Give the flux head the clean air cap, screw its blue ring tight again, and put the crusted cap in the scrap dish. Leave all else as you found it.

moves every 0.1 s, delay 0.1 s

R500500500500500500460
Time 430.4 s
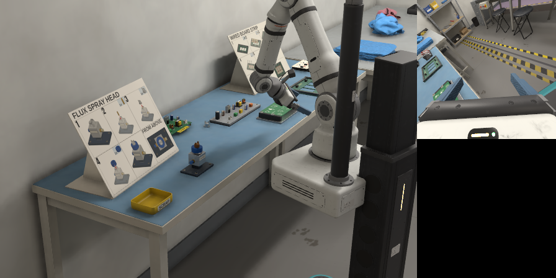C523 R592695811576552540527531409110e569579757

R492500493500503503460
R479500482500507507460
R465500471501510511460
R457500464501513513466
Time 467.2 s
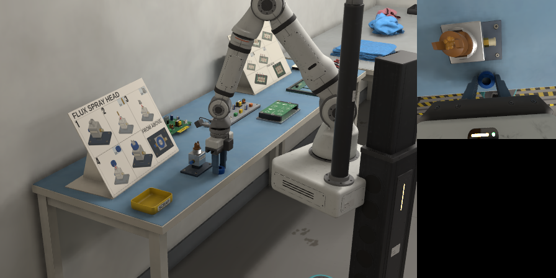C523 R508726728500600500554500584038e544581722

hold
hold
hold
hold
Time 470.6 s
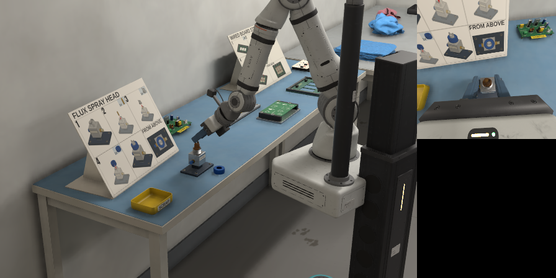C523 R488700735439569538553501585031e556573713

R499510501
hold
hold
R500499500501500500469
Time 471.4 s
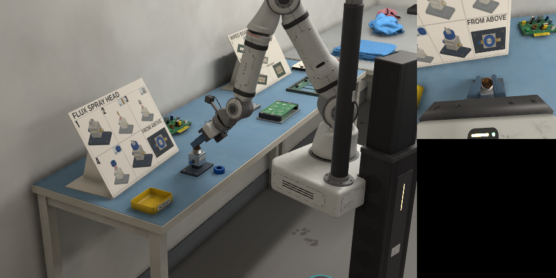C523 R487704735439569538553500585018e553575713

hold
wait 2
R500489500
R498479497499499500500
R495475490500497500500
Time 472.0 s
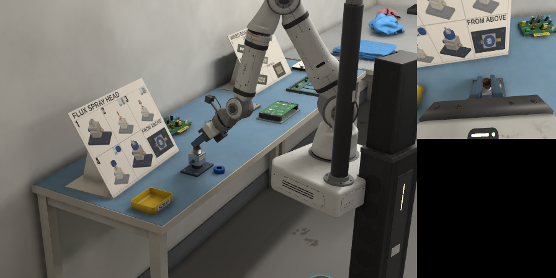C523 R487701735439569538553500585018e558573713

R490481480500495500500
R482493466500492501500
R477502455500490501500
R473510447501488502500
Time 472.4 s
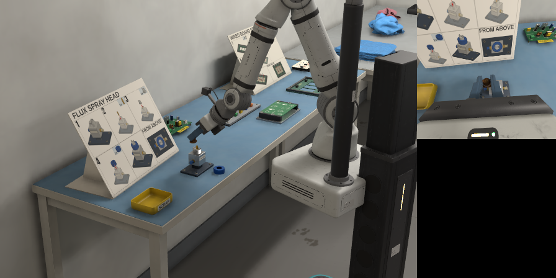C523 R480696723435569532544500590018e559572708

R472514445500487502500
R472516445500487502500
R472515445500487502500
R472516444500487502500
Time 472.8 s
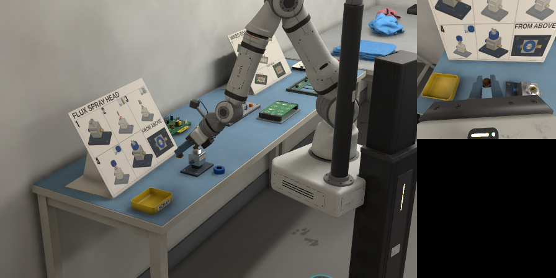C523 R469702702428567521528500596018e549578699

R472516444500487502500
R472516445500487502500
R473517447500487501500
R478519455500489501500
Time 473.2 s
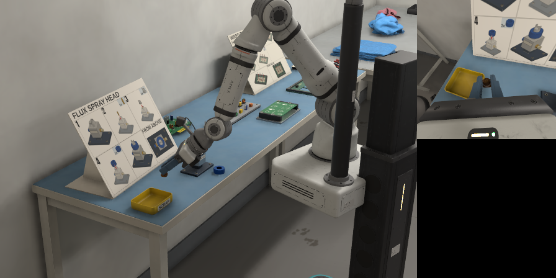C523 R458708682425565510513500599018e540587689

R483519466500491501500
R491513481
R496505493
hold
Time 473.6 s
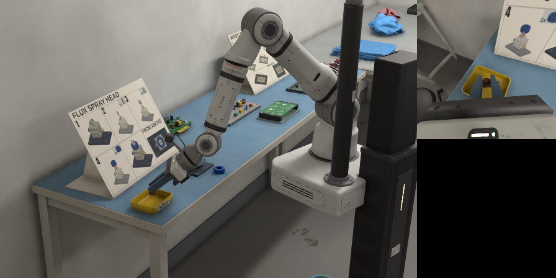C523 R452714671424565503503500600018e536593685

hold
hold
R500511500
R500521500
R500524500
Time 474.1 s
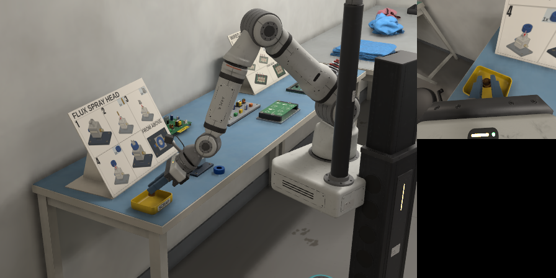C523 R452716671424565503503500600018e533595684

R500516500
R500507500
R500503500
hold
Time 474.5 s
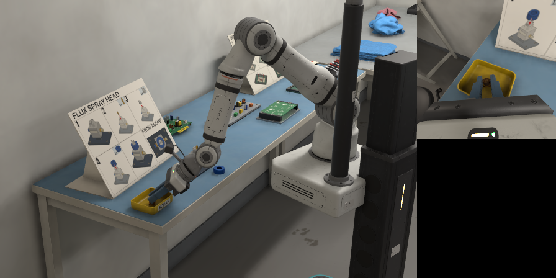C523 R452722671423564503503500600018e531598683

hold
R500501500500500500516
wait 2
R500500500
hold
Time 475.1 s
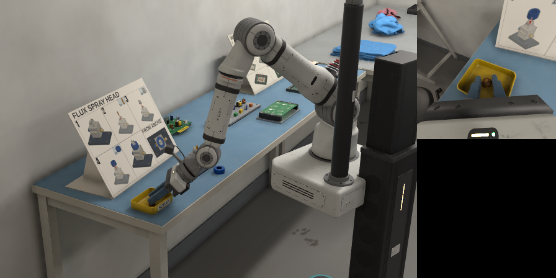C523 R452723671423564503503500600034e530599683

hold
hold
hold
R500485501
R501470503500501500506
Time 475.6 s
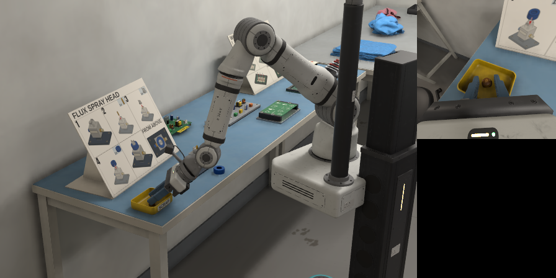C523 R452722671424564503503500600034e531597683

R503460511500503500500
R505463522500507500500
R507471537499512500500
R511481550499516499500
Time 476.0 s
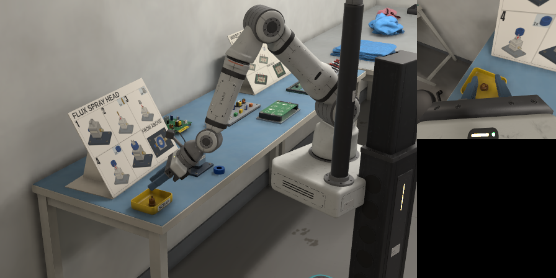C523 R453708676424564507510500600040e540587689

R513492559500518499500
R513499561500520499500
R514502562500520500500
R514502562499520500500
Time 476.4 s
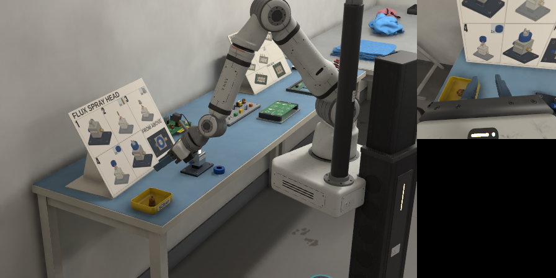C523 R459705699429565525534501594040e543583697

R515502563500520500500
R515503563500521499500
R516503562500521499500
R515502562500520499500
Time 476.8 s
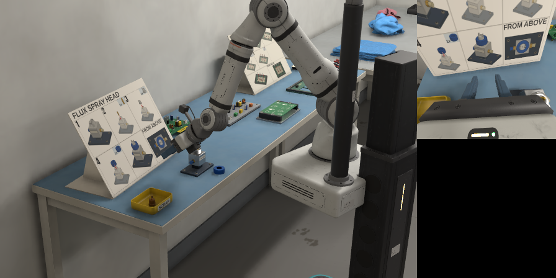C523 R466705724438566543558502581040e542583705

R515502561500520500500
R515502561499520500500
R516502561499520499500
R516502561500520499500
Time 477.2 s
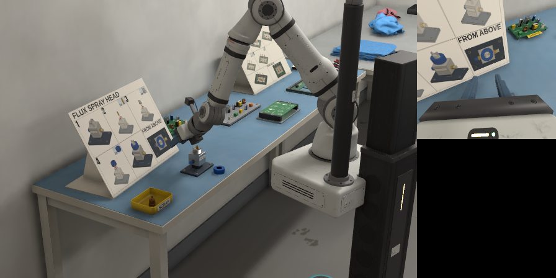C523 R472706748452567557578503562040e541583715

R517503560500520499500
R516502560500520500500
R516501560500520500500
R516502560500520499500
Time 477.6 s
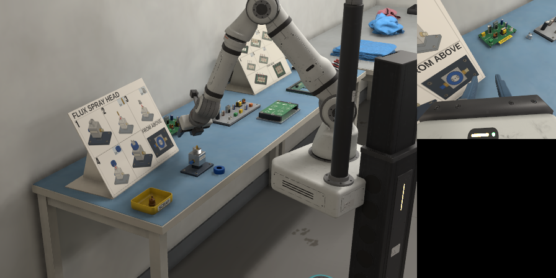C523 R479707772470568567592502539040e540585726

R517502559499520499500
R517502559499520500500
R517501559500520500500
R516502558500520499500
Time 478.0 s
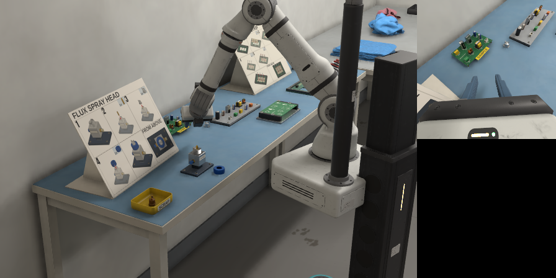C523 R487708796490569572599502512040e538589738

R516502558500520499500
R517502558500519499500
R517504557500519499500
R516507554500519500500
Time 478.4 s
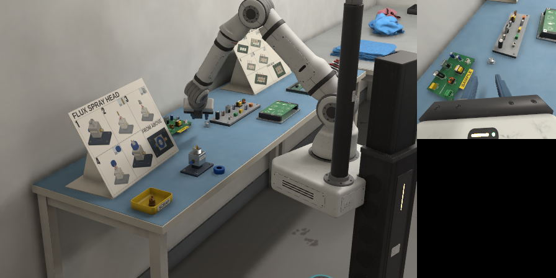C523 R495709822513569571598500482040e537596750

R512515543500515500500
R508521530500510500500
R504516514500505500500
hold
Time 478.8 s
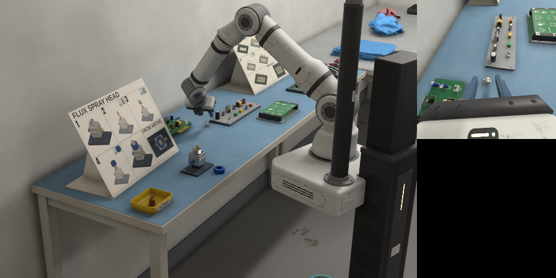C523 R499716835524570568594500466040e535605760

hold
hold
hold
R500509502500500500491
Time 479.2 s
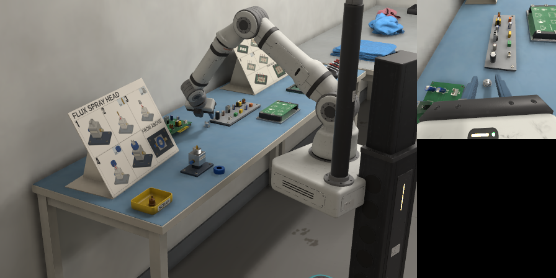C523 R499716835524570568594500466040e535605760

R501517504
R501522506
R501518505
R501511502
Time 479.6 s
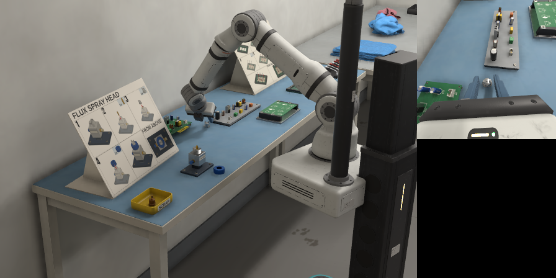C523 R499722837524570568594500466031e532610762

hold
hold
R500499500500500500469
hold
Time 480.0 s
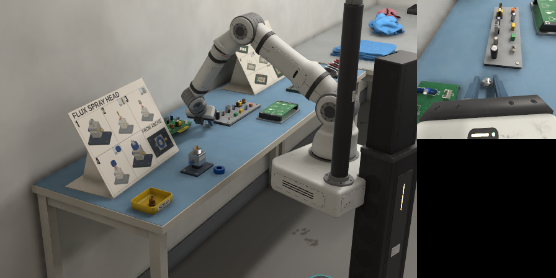C523 R499724837524570568594500466031e532610763

hold
R501500500
hold
hold
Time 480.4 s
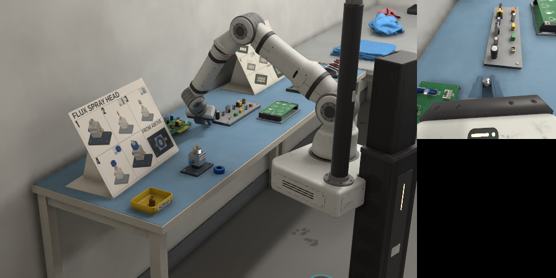C523 R499724837524569568594500466018e532610763

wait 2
R500490496500498500500
R499480491500496500500
R498476479500492500500
R497482468500489500500
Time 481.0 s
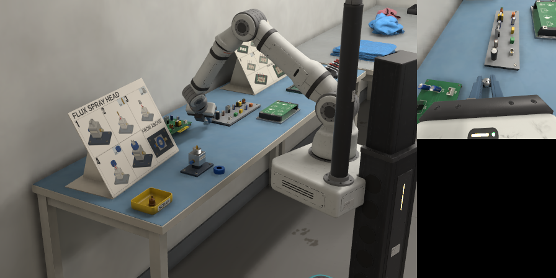C523 R499718833520570569596500471018e534604759

R496486458500485499500
R495487452500482500500
R495487448500480500500
R495488447499480500500
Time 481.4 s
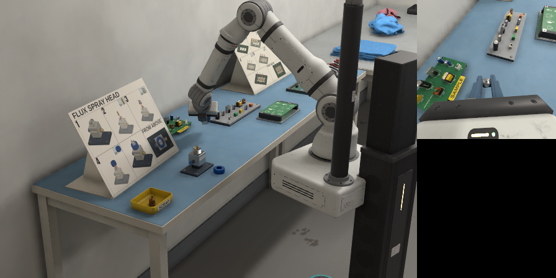C523 R497713815504569572600500495018e538594748

R494488447499480500500
R494488447500481500500
R495488447500481500500
R495488447500480500500
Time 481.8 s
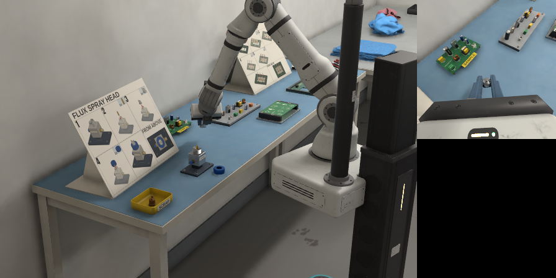C523 R494708794484569570598500522018e543585736

R495488447499480500500
R495489446499480500500
R494488446500480500500
R494488446500480500500
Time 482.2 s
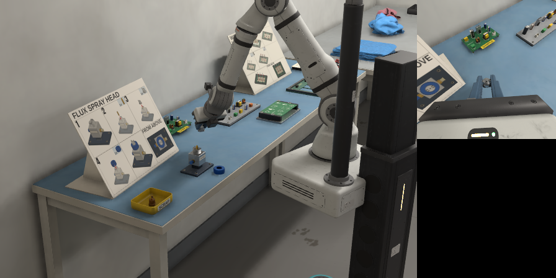C523 R491703770463569562586500551018e550578725

R495488446499481500500
R495489446499481500500
R495489446500480500500
R495490447500480500500
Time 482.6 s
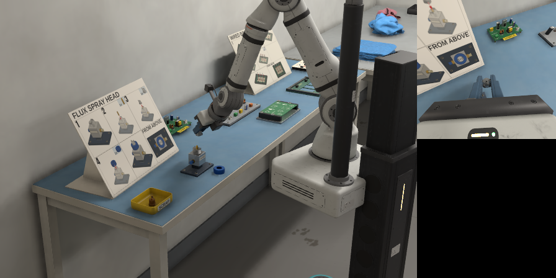C523 R489699751450570552572500569018e557573717

R496496454499483500500
R497502464499487500500
R497503480500492500500
R498501492
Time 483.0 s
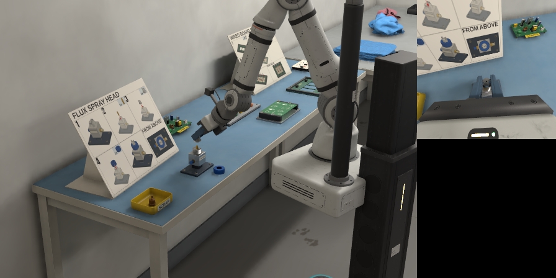C523 R487698736441570541558500582018e559572712

hold
hold
hold
hold
R500505501500502500500
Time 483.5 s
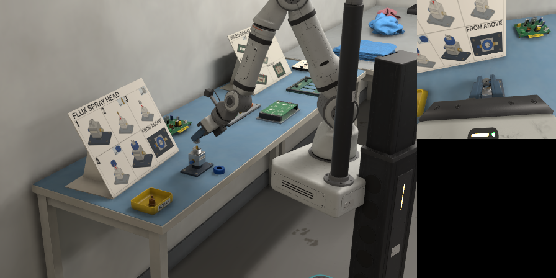C523 R487698735441570541557500582018e559572712

R499509501500503499500
R498511501
R499510501
R500510500
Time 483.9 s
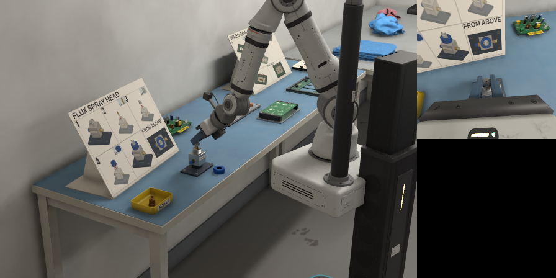C523 R487702736443570542559500580018e555574712

R500509500
R500506500
hold
hold
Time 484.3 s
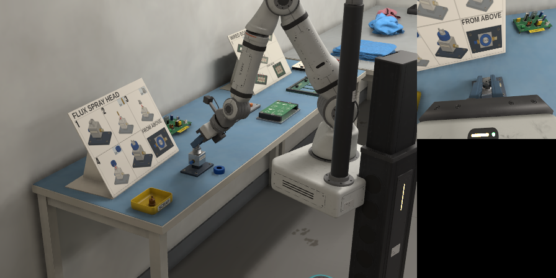C523 R487705736443570542559500581018e552576711

R499501500500500500516
hold
hold
hold
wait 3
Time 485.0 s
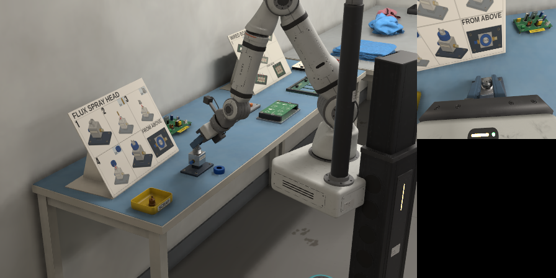C523 R487705736443570542559500581034e552576711

hold
hold
hold
R502489500499500498500
R505480499498500495522
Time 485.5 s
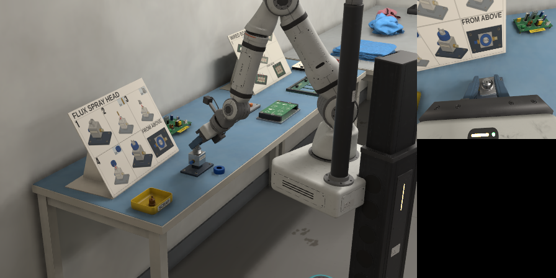C523 R487704736443571542559500581034e553575712

R511481497494499491500
R516492495491499487500
R515499495490499486500
R513501494491498487500
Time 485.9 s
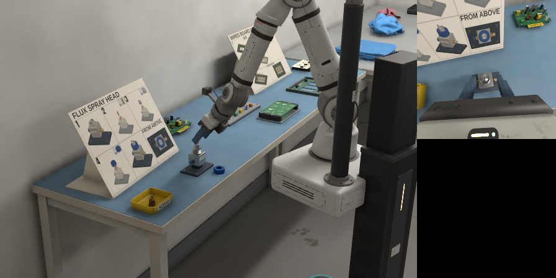C523 R493699734456584532558499581056e565570713

R511501495493498489500
R510501496494499491500
R510502497495500491500
R510502497494499491500
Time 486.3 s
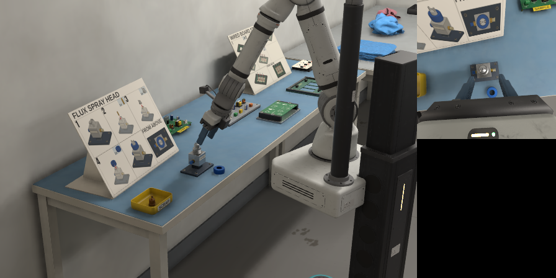C523 R497700732467591524557499582056e568569715

R510503496494499491500
R511504496493499490500
R515507495492499487500
R517512494490498485500
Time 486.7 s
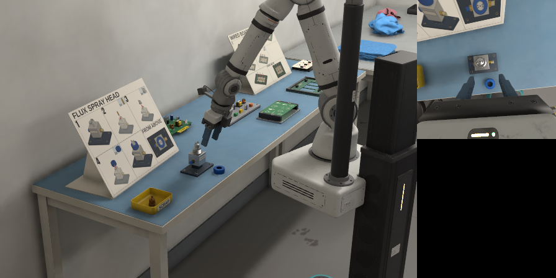C523 R501701731479596516556499583056e567569716

R519523492489498484500
R518533493489498484500
R512539495492499488500
R506538498
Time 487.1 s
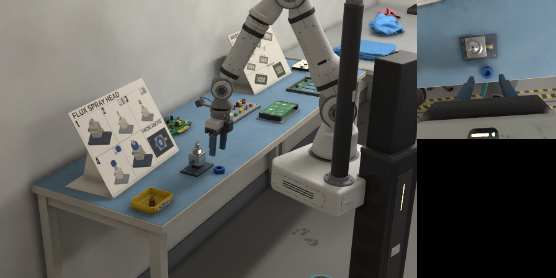C523 R507713728498600501554500584056e556574720

R502525499499500498500
hold
R500501500
hold
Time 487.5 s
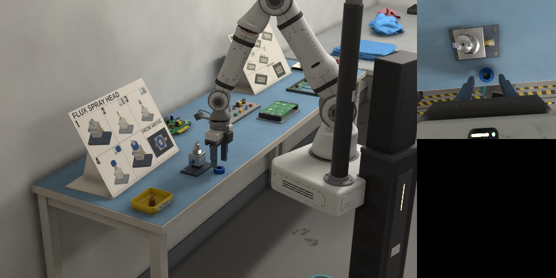C523 R508719728500600500554500584056e550577721

hold
R500507500
R501515500
R500519500
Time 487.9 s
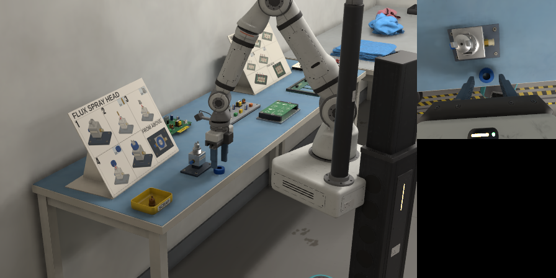C523 R508723728500600500554500584056e547579721

R500517500
R500510500
hold
hold
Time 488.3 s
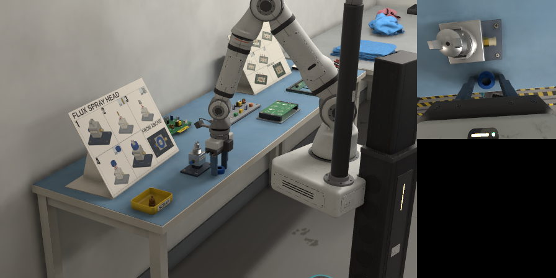C523 R508727728500600500554500584056e543582722

R500499500500500501460
R500500500500500500460
R500500500500500500460
R500500500500500500460
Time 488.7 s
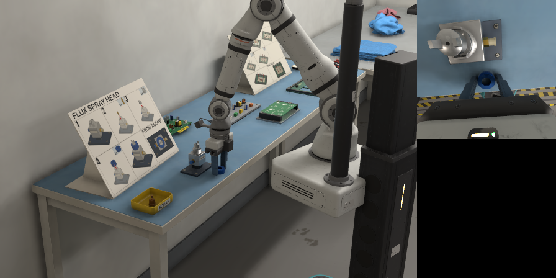C523 R508727728500600500554500584038e543582722

R500499500500500500461
hold
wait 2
R500485500
R499469500
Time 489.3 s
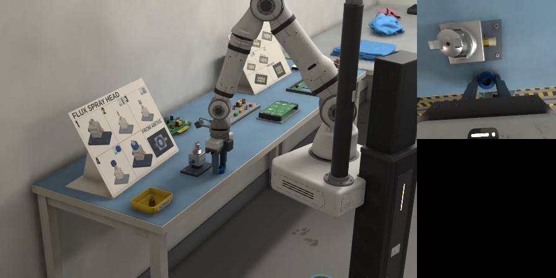C523 R508727728500600500554500584038e545581722

R498456501500499500500
R495454502500498500500
R488453504500497500500
R482455506500496500500
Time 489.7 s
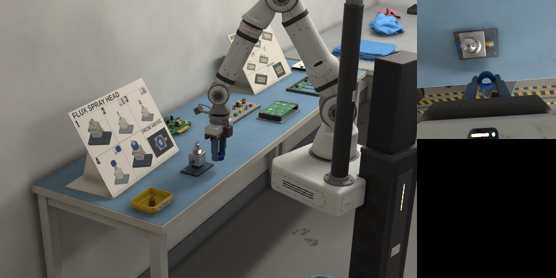C523 R506710728500600500553500585038e559572720

R469463510500493500500
R460476513500490500500
R462495513500491499500
R473509509500493500500
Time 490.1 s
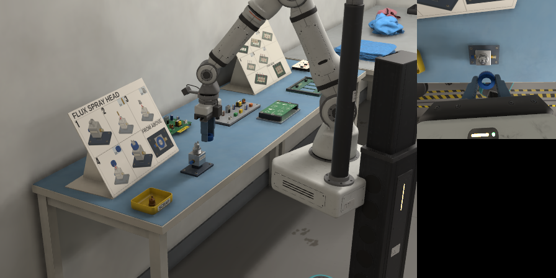C523 R492697734500600500542500591038e558573721

R486510504
R495504501
R500500500
hold
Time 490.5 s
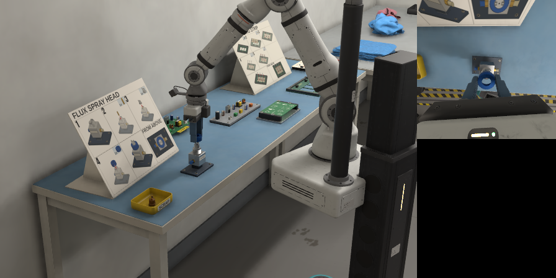C523 R489699735499600500539500592038e554575722

hold
R501507499
R502514499
R502519499
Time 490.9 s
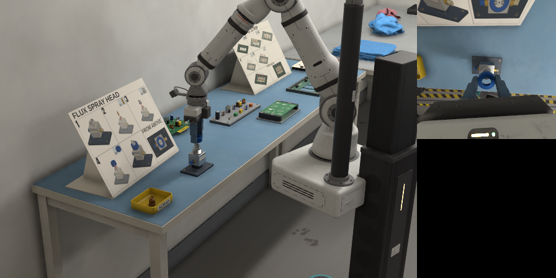C523 R489702734499600500539500592038e552576722

R501518500
R500515500
R500512500
R500509500
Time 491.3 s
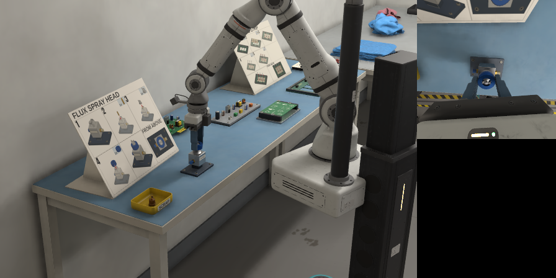C523 R489707734499600500540501592038e549578723

hold
hold
R500500500
R500492500
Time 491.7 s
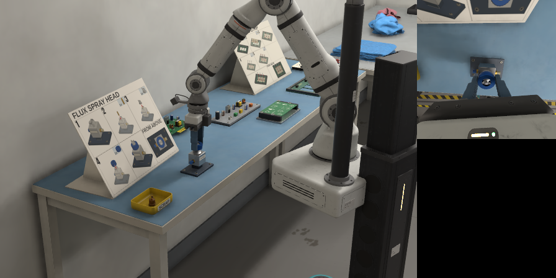C523 R489707734499600500540501592038e549578723

R500484500
R500479499
R501486499
R500494500
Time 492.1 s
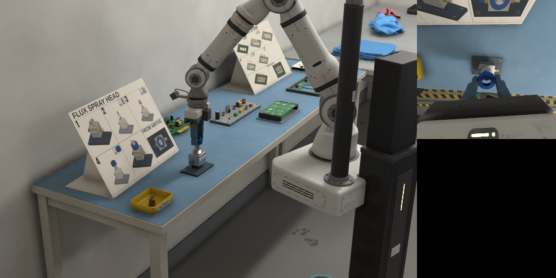C523 R489701734499600500539500592038e553575722

hold
hold
hold
R500507500
R500513500
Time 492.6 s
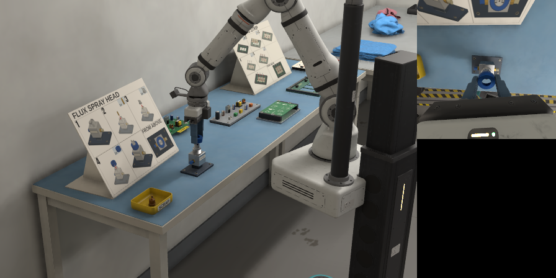C523 R489701734499600500539500592038e553576722

R500516500
R500514500
R500512500
R500511500
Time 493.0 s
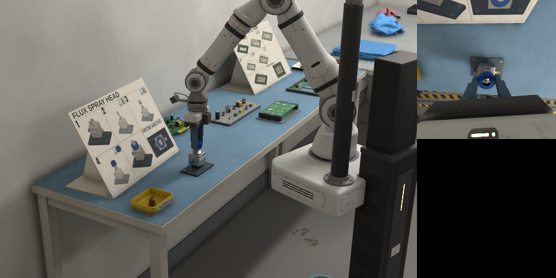C523 R489707734500600500539500592038e549578723

R500508500
hold
hold
R500499500
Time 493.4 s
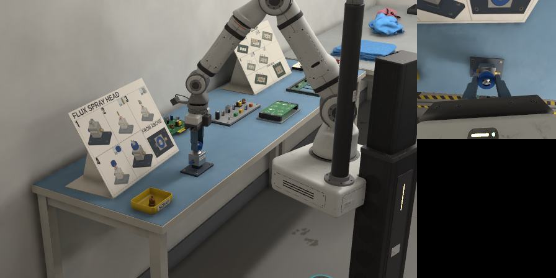C523 R489707734499600501540500592038e549578723

R500491500
R500483500
R500479500
R500486500
